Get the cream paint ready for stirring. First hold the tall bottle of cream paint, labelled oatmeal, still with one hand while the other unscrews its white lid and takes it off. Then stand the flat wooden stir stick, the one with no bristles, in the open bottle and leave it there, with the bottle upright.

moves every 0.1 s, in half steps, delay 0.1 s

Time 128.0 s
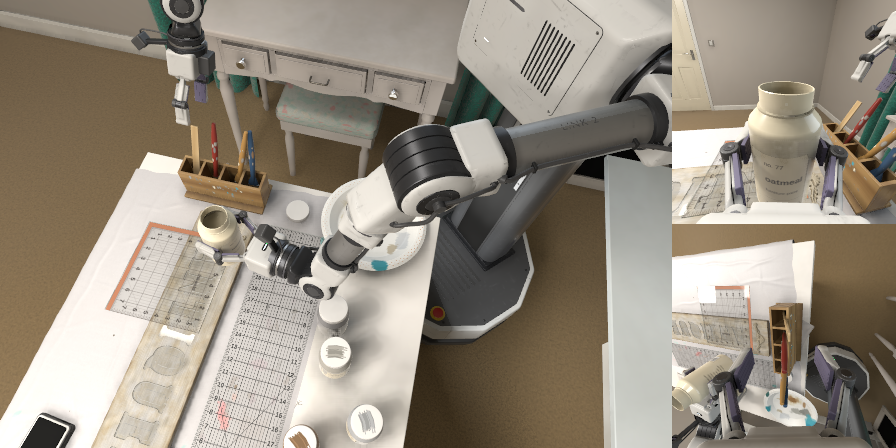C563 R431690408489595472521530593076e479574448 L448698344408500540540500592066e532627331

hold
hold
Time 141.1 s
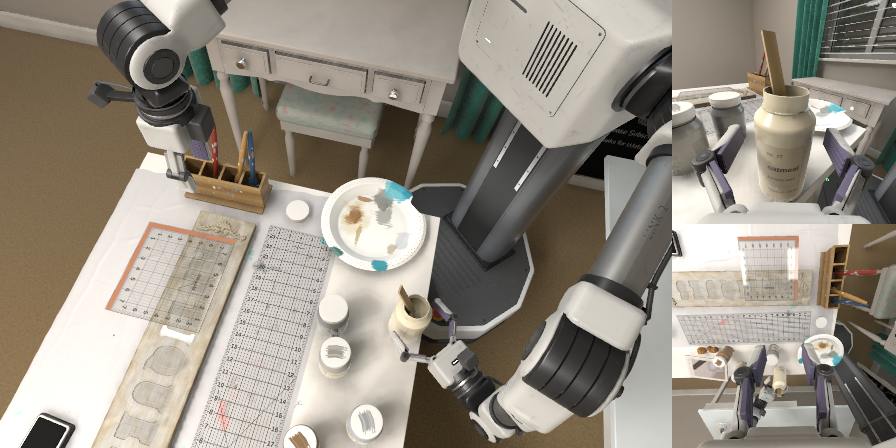C563 R452646343500600501523500597046e509573395 L543720309440500580580500560096e575642274

L550460435
L550460435
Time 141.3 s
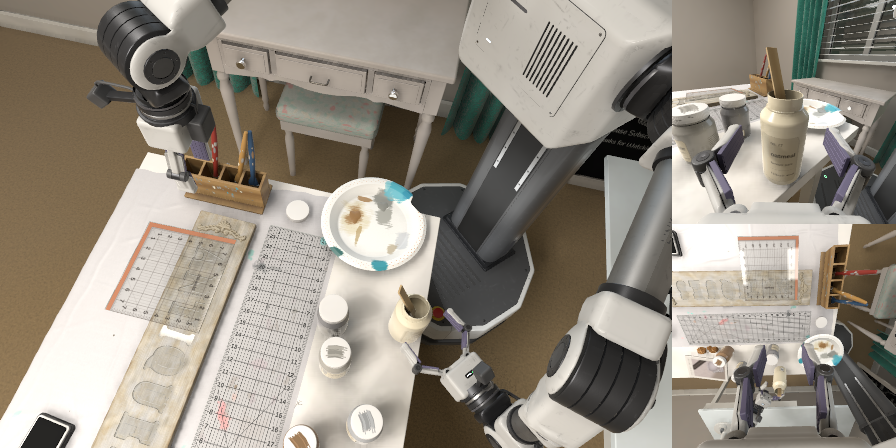C563 R452646343500600501523500597046e509573395 L548717302440500580580500560096e582638269

L547462438
L539468449
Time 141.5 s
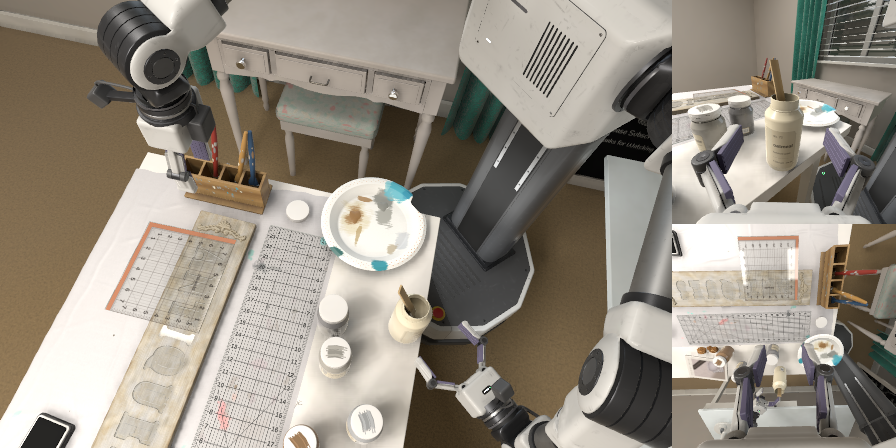C563 R452646343500600501523500597046e509573395 L552714297440500580580500560096e585637267

L531476463
L519484479
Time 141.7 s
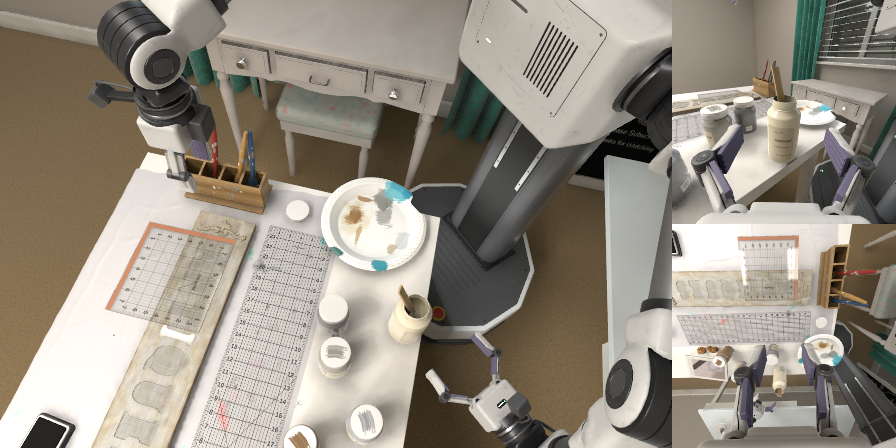C563 R452646343500600501523500597046e509573395 L556711292440500580580500560096e591634264

hold
hold
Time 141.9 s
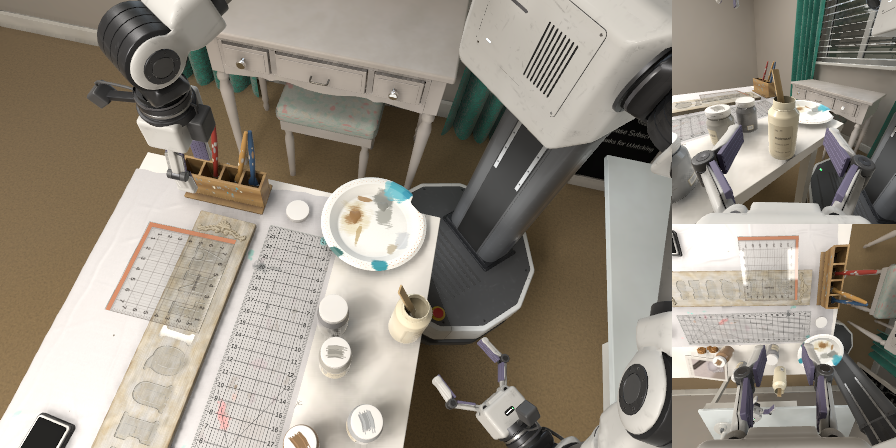C563 R452646343500600501523500597046e509573395 L557710290440500580580500560096e593633263

hold
hold
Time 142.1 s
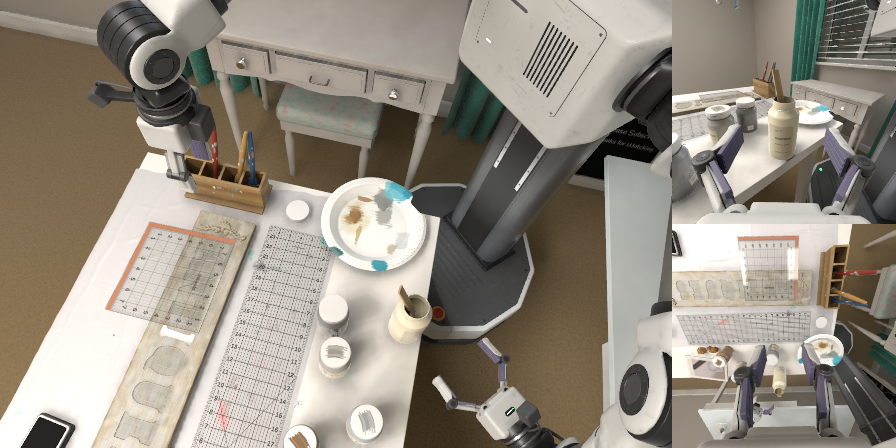C563 R452646343500600501523500597046e509573395 L557710290440500580580500560096e594633263

hold
hold
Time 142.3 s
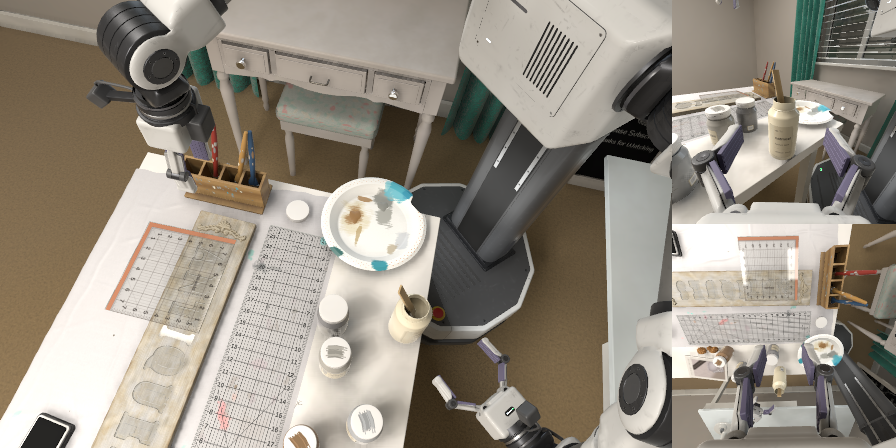C563 R452646343500600501523500597046e509573395 L557710290440500580580500560096e593633263

L499498504
hold
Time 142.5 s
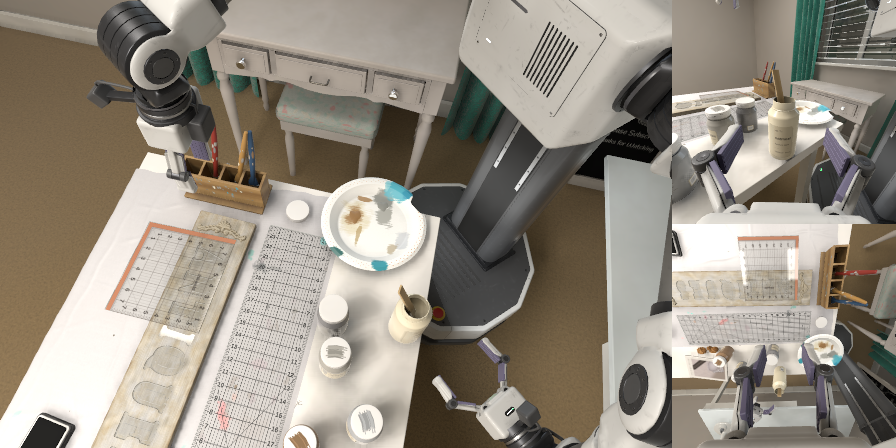C563 R452646343500600501523500597046e509573395 L557710290440500580580500560096e593633263

hold
hold
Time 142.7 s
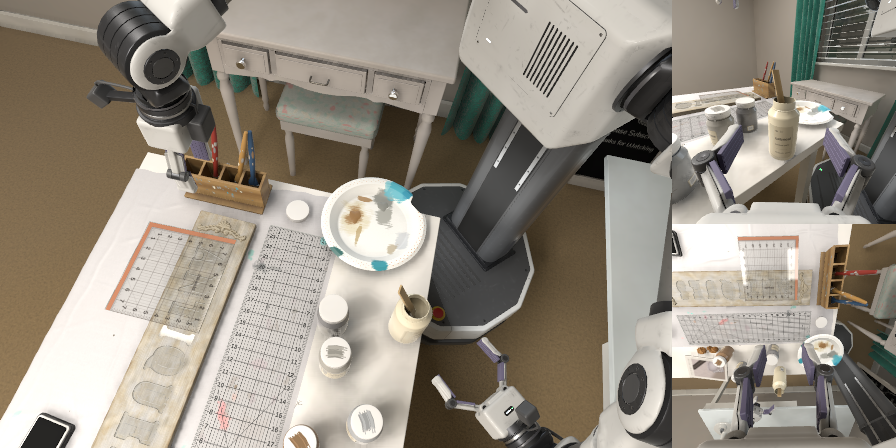C563 R452646343500600501523500597046e509573395 L557710290440500580580500560096e593633263

hold
hold
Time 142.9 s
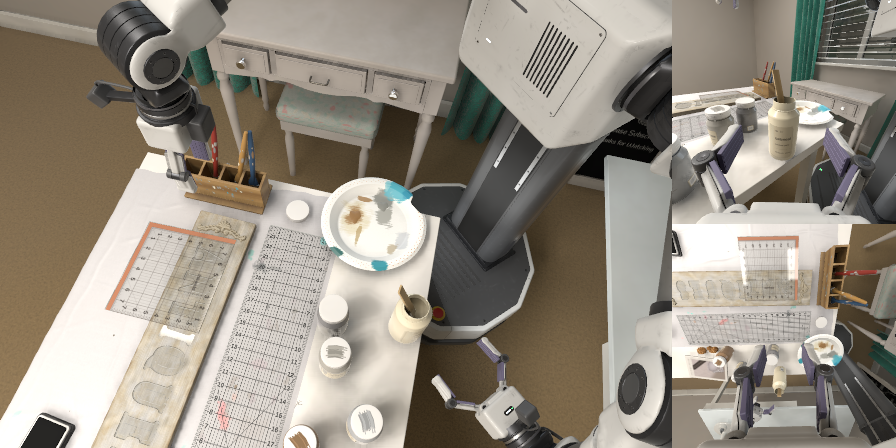C563 R452646343500600501523500597046e509573395 L557710290440500580580500560096e593633263

hold
hold
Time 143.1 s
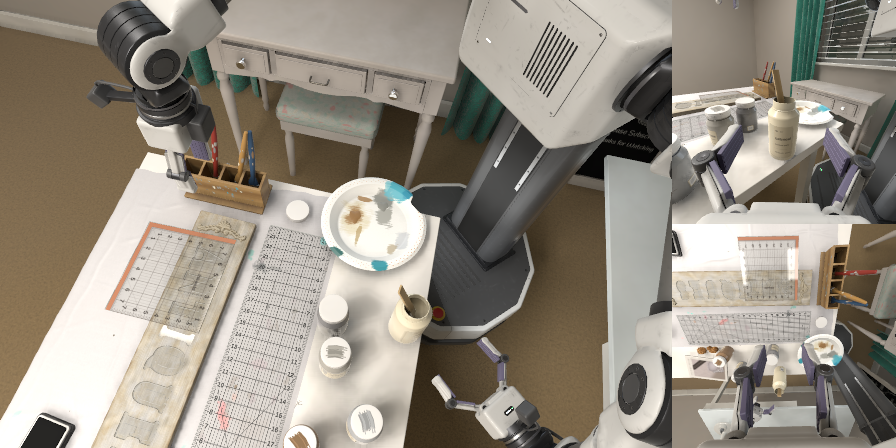C563 R452646343500600501523500597046e509573395 L557710290440500580580500560096e593633263

hold
hold
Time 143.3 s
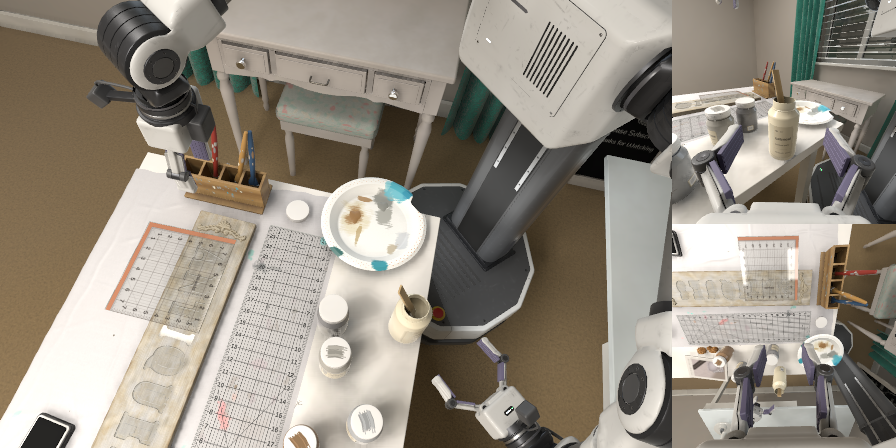C563 R452646343500600501523500597046e509573395 L557710290440500580580500560096e593633263

hold
hold
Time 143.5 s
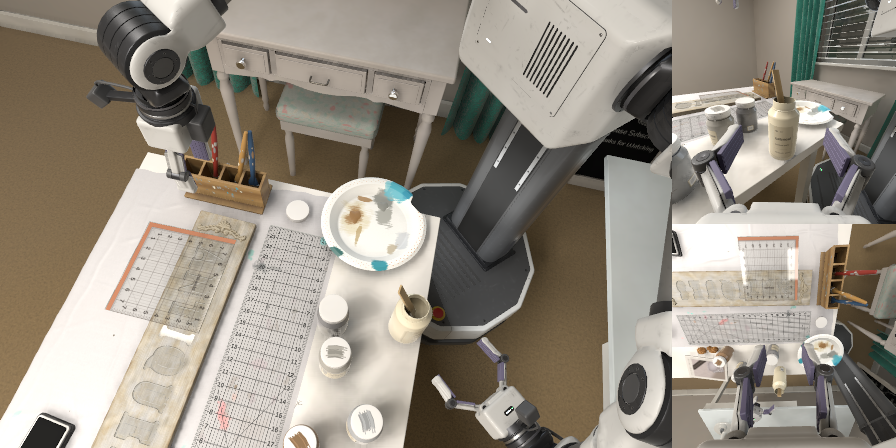C563 R452646343500600501523500597046e509573395 L557710290440500580580500560096e593633263

hold
hold
